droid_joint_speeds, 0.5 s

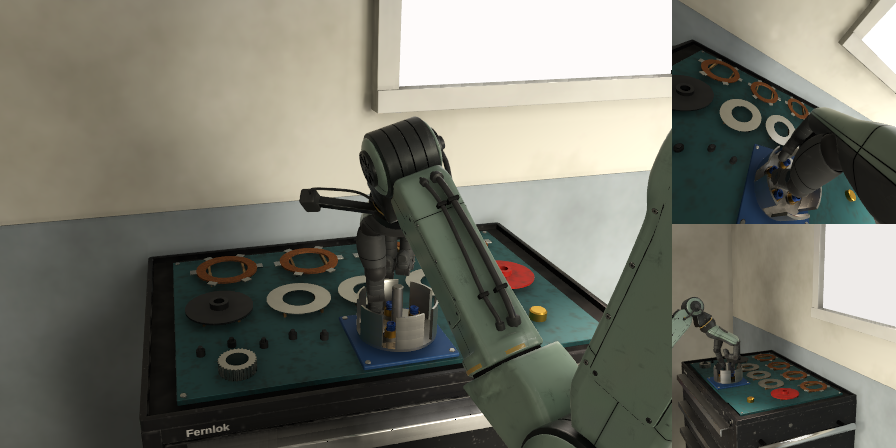R joints -10 6 126 -20 -99 28, 559 29 65, 1 2 -100, 89 -45 0, 5, tips 20 39 148, 21 74 150, 8 52 88, -13 48 79. Torso joints 747. Base. Camera -142 362 476, 87 -34 -37, -37 -93 0

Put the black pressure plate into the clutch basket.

[-0.13, 0.24, -0.07, -0.09, -0.20, 0.03, 0.84, 0.000, -0.019, 0.000, -0.002, 0.019, 0.000, 0.000, 0.000, 0.002, 0.000, 0.000, 0.000, 0.000, 0.000, 0.000, 0.000]
